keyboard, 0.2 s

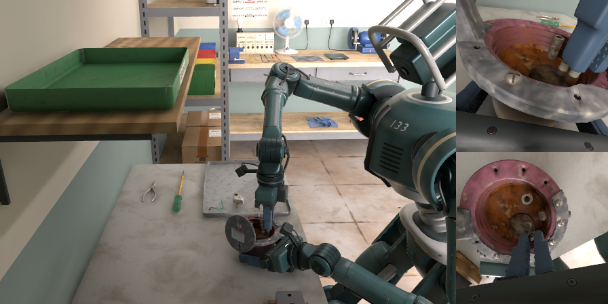R 103 603 933, 0 100 0, 34 0 94, 8. L 71 679 926, -73 29 61, 64 -2 77, 99. Base. Camera 703, 0 39 92, 100 1 0

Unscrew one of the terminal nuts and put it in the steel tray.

R> w1 q24 x1 L> x10
